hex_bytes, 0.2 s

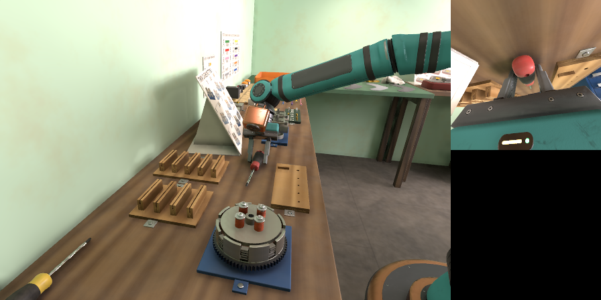R 108 364 776, -13 83 -55, 97 -1 -24, 39. Camera 371, 0 39 92, 100 -1 0

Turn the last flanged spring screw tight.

7E27FF7D48068037FC9F8
